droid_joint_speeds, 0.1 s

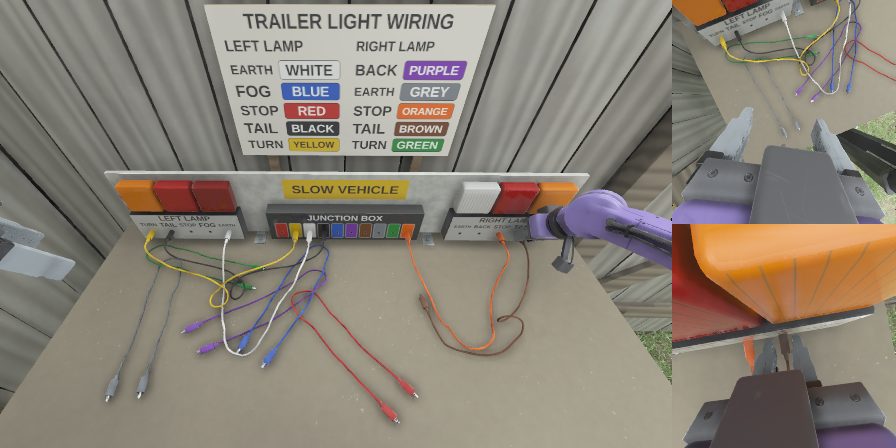R joints 116 66 44 85 -74 -46 30, 621 -467 67, 51 0 -86, 0 -100 0, 23. L joints 151 102 68 122 -25 -134 45, 376 404 302, 32 -20 -93, -54 -84 0, 80. Torso joints 744. Base. Head 0 46. Camera 131 1 620, 69 1 -72, 1 -100 0

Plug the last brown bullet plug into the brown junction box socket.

[0.26, 0.49, 0.21, 0.74, -0.39, -0.54, 0.50, 0.75, 0.00, 0.01, -0.01, 0.01, -0.01, 0.01, -0.01, 0.15, 0.004, 0.000, 0.000, 0.00, 0.00, 0.00]
